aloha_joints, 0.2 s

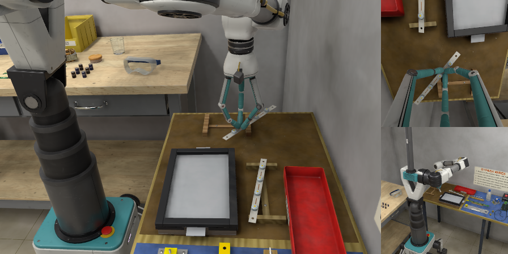R joints 98 20 -112 90 -88 68 104, 509 15 752, 0 0 -100, -82 57 0, 4, tips 0 -9 199, 4 3 198, -8 7 199. Torso joints 283. Camera 483 -774 1234, -12 84 -52, 99 9 -7
[1.706, 0.346, -1.963, 1.571, -1.533, 1.195, 1.822, 0.02, 0.000, -0.009, 0.199, 0.004, 0.003, 0.198, -0.008, 0.007, 0.199, 0.283]

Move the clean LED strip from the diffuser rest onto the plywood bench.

[1.716, 0.419, -1.961, 1.535, -1.508, 1.206, 1.943, 0.00, 0.000, -0.005, 0.198, 0.004, 0.003, 0.198, -0.005, 0.002, 0.198, 0.283]
